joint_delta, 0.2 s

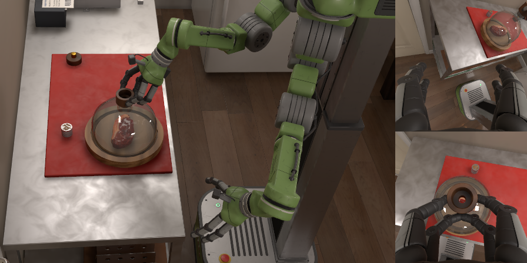R joints -32 -20 58 78 24 -103 137, 515 35 189, 51 15 -85, 27 -96 0, 45, tips 19 -28 145, 18 33 146, -18 5 139, -18 -5 139. L joints 72 -36 84 50 100 -145 76, 321 426 170, 52 -44 -73, -30 -90 33, 126, tips 18 74 147, 18 -74 147, -18 -74 147, -18 74 147. Torso joints 798. Base. Camera 545 1321 1414, -13 -68 -72, -99 8 10

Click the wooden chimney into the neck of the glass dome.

R502506505485513482507485t499539482i500444470m500475483r500526483 L499500502499500500502500 T499 B500500500
